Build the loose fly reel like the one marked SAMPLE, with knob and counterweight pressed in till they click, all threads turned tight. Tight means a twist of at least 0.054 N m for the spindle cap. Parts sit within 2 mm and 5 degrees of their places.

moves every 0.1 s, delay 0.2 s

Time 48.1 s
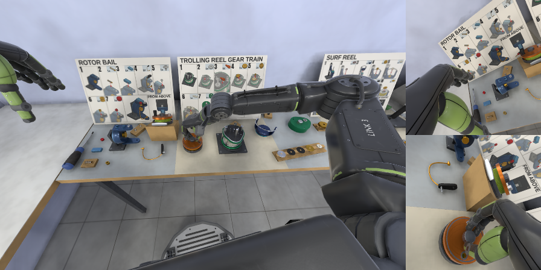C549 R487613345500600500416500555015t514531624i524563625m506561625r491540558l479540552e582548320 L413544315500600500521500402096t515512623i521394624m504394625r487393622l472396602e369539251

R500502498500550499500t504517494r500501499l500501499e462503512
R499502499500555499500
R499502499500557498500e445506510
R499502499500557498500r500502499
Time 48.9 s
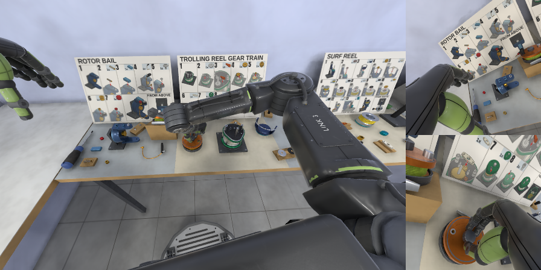C549 R487612345499600500541500591015t514531623i524562625m506560624r490542556l478542551e549549327 L413542315500600500521500402096t515512623i521394624m504394625r487393622l472396602e370538252

R501501500500523499500t500501500i500499500m500500501
R501500500500507500500t500498500i500502500m500502500
R501498500t500497500i500504500m500504500e497495499
R501497499500489500500t501494500i500507500m500509500r500499502l500499501e500484498
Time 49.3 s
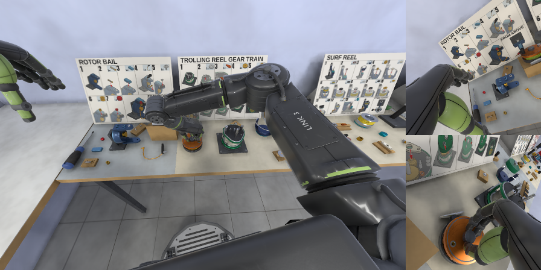C549 R487613345500600500591500541016t514530624i524563625m506561625r490543556l478542551e536545326 L413544315500600500521500402096t515512623i521394624m504394625r487393622l472396602e370539252

R501497499500467500500t501494500m500509500r500498504l500498504
R502498498500450500500r500499503l501497504
R503498498500445501500t500498500m500502500r500499506l501499505
R503498499500444501500e544490500
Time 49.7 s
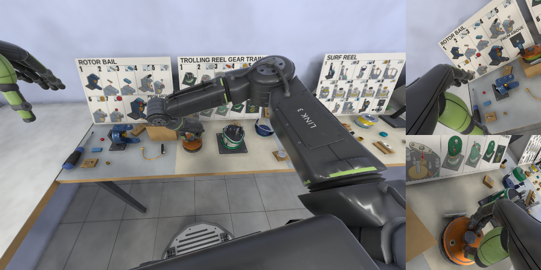C549 R487613345500600500580500560029t514524624i524569625m506569625r490542558l478541552e538540325 L414544315500600500521500402096t515512623i521394624m504394625r487393622l472396602e370539251

R502499499500444501500l500500503e547491497
R501499499500444501500i500501500r500500502
R501499499500444501500r500500502l500500502e549499492
R501498499500448502500
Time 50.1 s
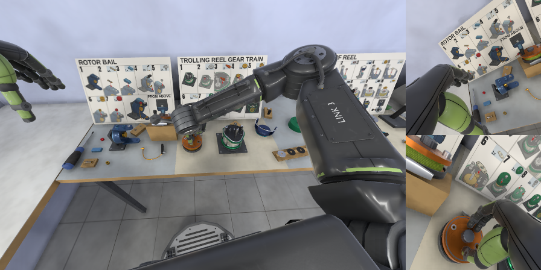C549 R487613345501600500507500600033t514522624i524570625m506571625r490541563l479539557e557536325 L414544315500600500520500402096t515512623i521394624m504394625r487393622l472396602e369539251

R501498500500457502500r500500502e530497491
R502498501499462501500
R501498500499466501500
R501498501500470502500
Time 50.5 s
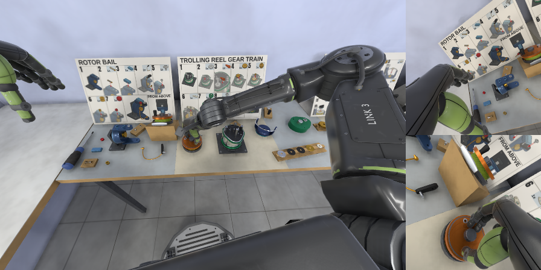C549 R487613345501600500435500576033t514522624i524571625m506571625r490541565l478539559e574535321 L413544315500600500521500402096t515512623i521394624m504394625r487393622l472396602e369539251

R501499502501473501500
R500498502501474501500e508524503
R500498501500473501500e513541504
R502500500500469501500e506550505
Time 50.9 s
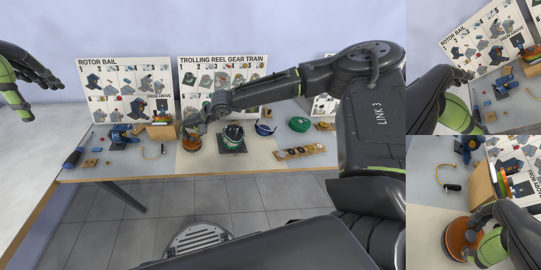C549 R487613345501600500407501538033t514522624i524571625m506571625r490541566l478539559e577533320 L413543315500600500521500402096t515512623i521394624m504394625r487393622l472396602e369539251

R501499500501465501500e497550505 Le500500500
R501499500501461500500e485545506
R501500500501455500500
R500502500500452501500
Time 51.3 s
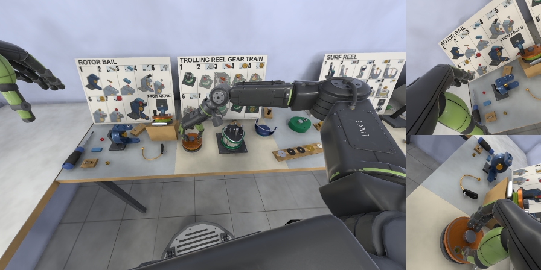C549 R487612345500600500400500492033t514522624i524571625m506571625r490541566l478539559e580553321 L413544315500600500520500402096t515512623i521394624m504394625r487393622l472396602e369539251

R499500500500467501500
hold
hold
hold
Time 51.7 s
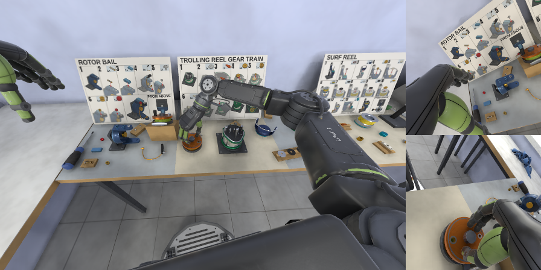C549 R487613345499600499423499436033t514522624i524571625m506571625r490541566l478539559e568563325 L413544314500600500521500402096t515512623i521394624m504394625r487393622l472396602e370539251

hold
hold
hold
R501500500
hold
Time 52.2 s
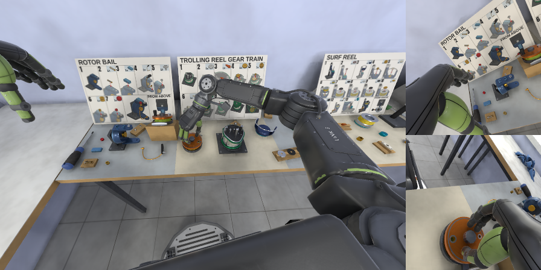C549 R487613345500600500424500435033t515522624i524571625m506571625r490541566l478539559e567562325 L413544314500600500521500402096t515512623i521394624m504394625r487393622l472396602e369539251

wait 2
R500498499t501501500
R499498499t501506500i499498500m500498500r500500498l500500499
R499498499t500510500i500491500m500490500r500499500l501500500
Rt500503500i499499500m500498500
Rt501510498i499495499m500495499r500500498l500500499
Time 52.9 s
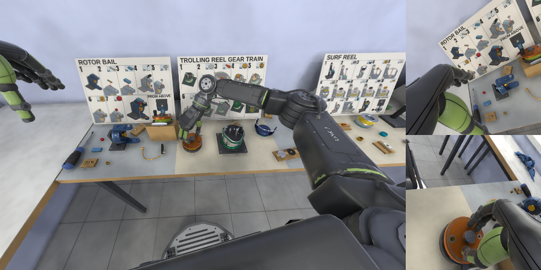C549 R487613345500600500424500435032t515524624i524571625m506570625r490541566l478539559e567562325 L413544314500600500521500402096t515512623i521394624m504394625r487393622l472396602e369539251

Rt500498500i500496500m500496500r499500500l500500501
Rt500497501i500497501m500496501
Rt500499500i500502500m500501500
Rt501508498i499499499m500499498r500501499l500500499
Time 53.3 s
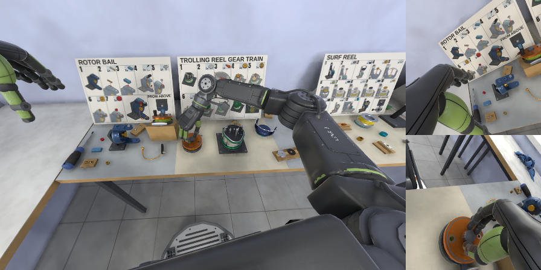C549 R487613345500600500424500435019t515531623i523565625m506564625r490540565l479539558e566562325 L413544314500600500521500402096t515512623i521394624m504394625r487393622l472396602e369539251

Rt501517495i499495498m500495497r501500497l500500497
Rt502520494i499491498m500491497l501500497
R501499499500503500500t501517495r500500497
R501500499500523499500r500500497l501501498
R501502499500544499500l501500498e536492491
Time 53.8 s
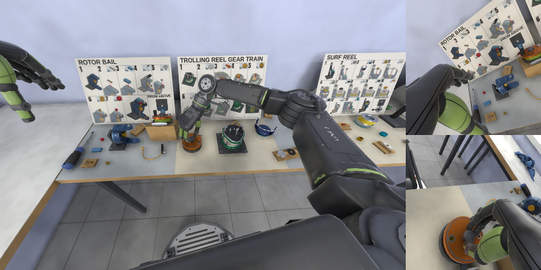C549 R487613345500600500424500435016t515532623i523565625m506563624r490540564l478539558e566562325 L413544314500600500521500402096t515512623i521394624m504394625r487393622l472396602e369539251

R502502498500546500500r500500497l500500498e533484491
R502501498500541501500r500500497l500500498
R501502499500538500500e517480495
R501502499500535500500r500501498l500501498
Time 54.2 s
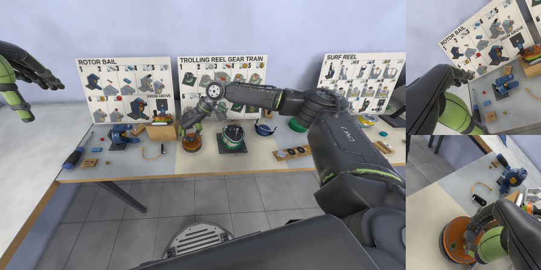C549 R487613346501600500402501481015t515532623i523564625m506562624r490540561l479540555e577559322 L413544314500600500520500402096t515512623i521394624m504394625r487393622l472396602e369539251

R501502498500533500500e503479498
R501502498499532499500
R501502498499533499500t502517495r499501499l500501498
R501502498500537499500
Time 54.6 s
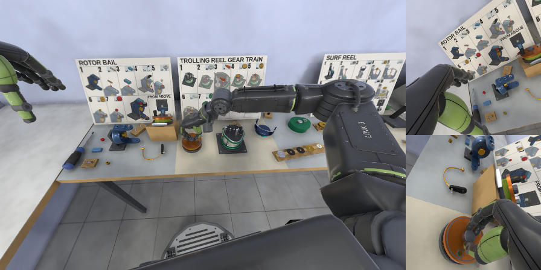C549 R487613346500600500406499534015t515532623i523564625m506562624r491541558l479541553e582550320 L413544315500600500521500402096t515512623i521394624m504394625r487393622l472396602e369539251

R501503499500540499500
R501503499500546499500r500501499
R501503499500552498500e458502512
R501503500500555498500
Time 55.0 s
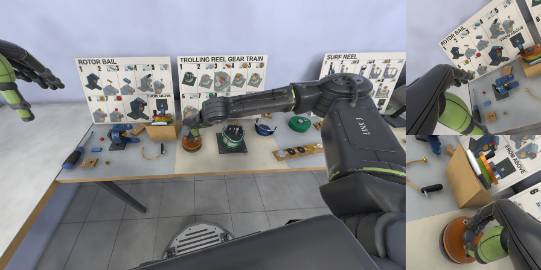C549 R487613345499600500438500578015t515532624i523564625m506562624r490541557l478542551e578549322 L413543315500600500521500402096t515512623i521394624m504394625r487393622l472396602e369539252

R501503500500556498500
R501503500499557498500e448510506
R501503500499557498500e448497501 Le498497497
R502503500500557498500e448484497
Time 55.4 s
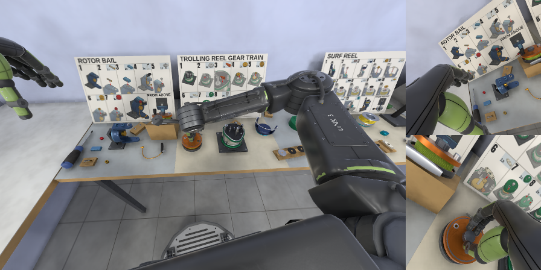C549 R487611346499600500503500600015t515532624i523563625m506562624r490542556l478542551e559550327 L413542315500600500521500402096t515512623i521394624m504394625r487393622l472396602e370539252

R502503500500556498500t502516495i499494498m500494498r500501500e455482494
R502502500500540498500t501508498i500497499m500497499e468487494
R502501500500517499500t500499500i500501500m500501500r500499500
R502500500t500498500i500503500m500503500r500499500
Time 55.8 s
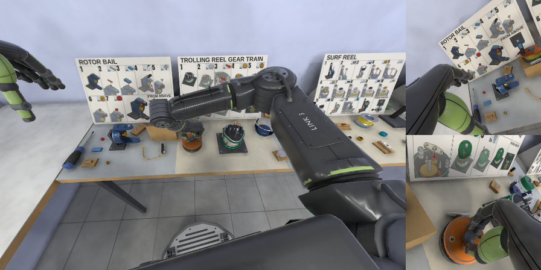C549 R487613345499600500584501555015t515531624i523563625m506561624r490542556l478542551e539547327 L413544315500600500521500402096t515512623i521394624m504394625r487393622l472396602e370539252

R502498500t500496500i500505500m500505500e499495499
R502497499499483500500t501494500i500507501m500507501r500499502l500499501e503482498
R501497499500460500500t501494500i500505501m500506501r500499506l500498505
R502498498500448500500t500496500r500499506l500499504
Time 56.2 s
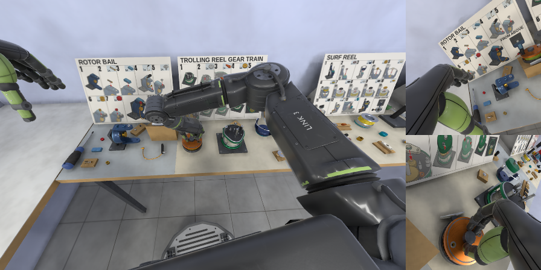C549 R487613345500600500591500542022t515528624i523566625m506564624r490542556l478542551e535544325 L414544315500600500520500402096t515512623i521394624m504394625r487393622l472396602e370539251

R502498499500445501500l501499506
R502499499500444501500m500501500r500500502
R501499499500444501500r500500502l501499504e549495497
R501499499500444501500r500500502l500500502
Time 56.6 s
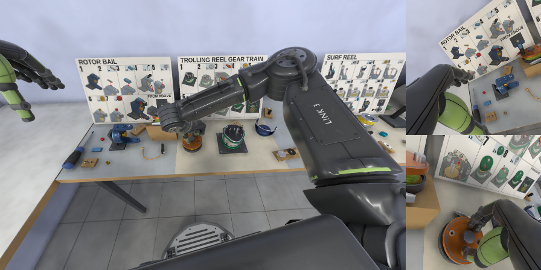C549 R487612345500600500541500591032t515523624i523570626m506570625r490541562l478540555e548537325 L414543315500600500521500402096t515512623i521394624m504394625r487393622l472396602e370539251

R501498499500444502500r500500502e549498491
R501498500500450502500r500500502
R501498500500458502500
R501499501500463501500
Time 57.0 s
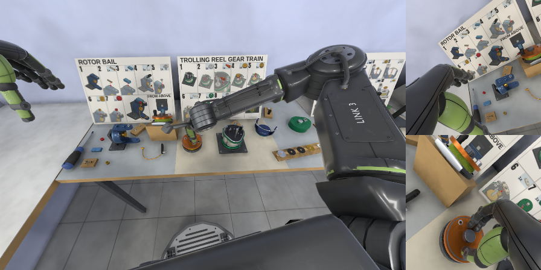C549 R487613345501600500468501595033t515522624i523570626m506571625r490540564l479539559e569535323 L413543315500600500521500402096t515512623i521394624m504394625r487393622l472396602e369539251

R501499501500467501500e508491495
R500498502500471501500
R500497502500474501500e507514501
R500498501500474501500e513533503
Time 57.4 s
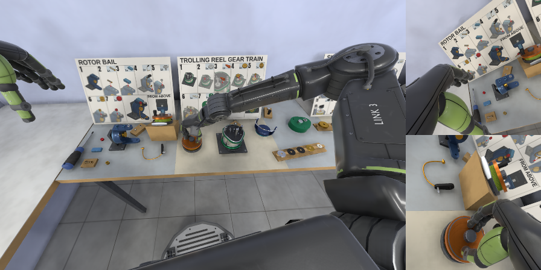C549 R487613345501600500418501557033t515522624i523570626m506571625r490540566l479539559e576533320 L413544315500600500521500402096t515512623i521394624m504394625r487393622l472396602e369539251

R501499500500471501500e511546504
R501499500501466501500e502551505
R501500500501463501500e492549505 Le500500500
R501500500500460500500e478540507
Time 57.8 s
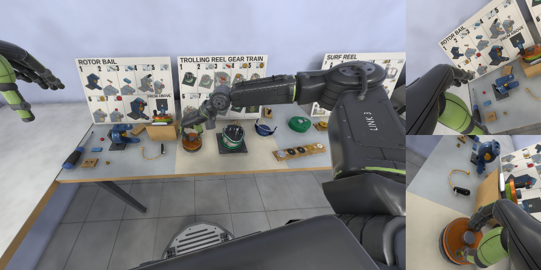C549 R486612345500600500401500513033t515522624i523570626m506571625r490540566l479539559e580545321 L413543315500600500521500402096t515512623i521394624m504394625r487393622l472396602e369539251

R501501500500453500500
R500501499501456501500
R499499499501476501500
hold
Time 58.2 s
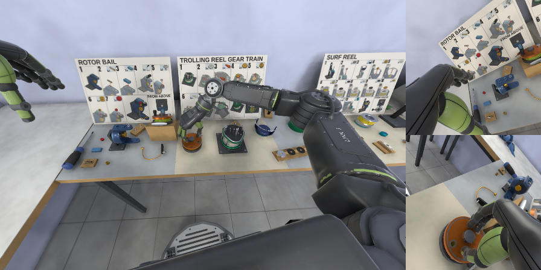C549 R487613346501600499408500462033t515522624i523570626m506571625r490540566l479539559e571562324 L413543315500600500521500402096t515512623i521394624m504394625r487393622l472396602e369539251

hold
hold
hold
R501500500t500503500i500498500m500498500
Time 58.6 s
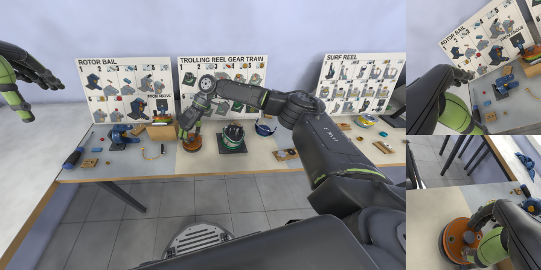C549 R487613345500600500424500435033t515522624i523570626m506571625r490540566l479539559e566563325 L413544314500600500521500402096t515512623i521394624m504394625r487393622l472396602e369539251

Rt500504500m500499500
R501500499t500504500i500495500m500496500
Rt500504500i500494500m500496500
Rt500504500i500494500m500496500
Rt500504500i500494500m500496500
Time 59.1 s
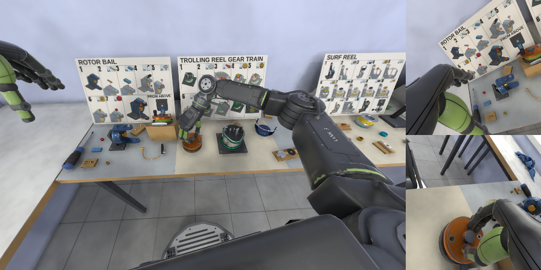C549 R487613345500600500424500435026t515526624i523567626m506568625r490540566l479539559e566563325 L413544314500600500521500402096t515512623i521394624m504394625r487393622l472396602e369539251

Rt500504500i500499499m500496500
Rt500499500i500500499m500496500
Rt500505498i500495498m500499499
R501499500500499500500t501512496i499490498m500496498r500500497l500500498
Rt501514496m500496498l501500497
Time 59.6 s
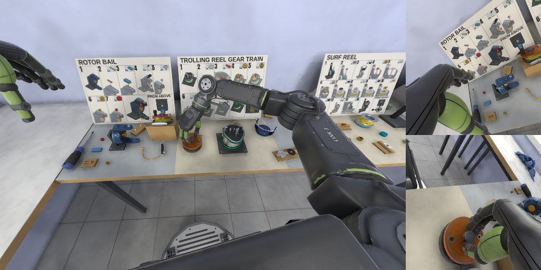C549 R487613345500600500424500435019t515529625i524564625m506563625r490540566l479539559e566563325 L413544314500600500521500402096t515512623i521394624m504394625r487393622l472396602e369539251

R501499499500504500500m500495498
R501501499500523500500r500500497l501501498e520495496
R501502499500542499500t502513496l500500498
R502502499500546500500t503515496i498491497m500495498r500500497l500500498e533486491
